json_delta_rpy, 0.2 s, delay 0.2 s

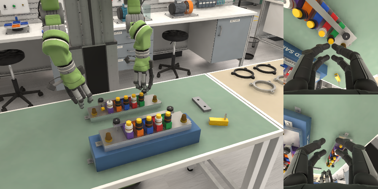R 445 -156 168, -9 23 -97, -94 -35 0, 26, tips 18 -21 147, 18 21 146, -18 21 147, -18 -21 147. L 374 134 131, 6 5 -100, -64 77 0, 3, tips 18 9 146, 18 -10 147, -18 -10 146, -18 9 146. Base. Camera 1269 -233 680, -79 31 -52, 37 93 0

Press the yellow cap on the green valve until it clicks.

{"left": {"position": {"x": 0.7, "y": -0.2, "z": -5.4}, "grip": 0.02}}
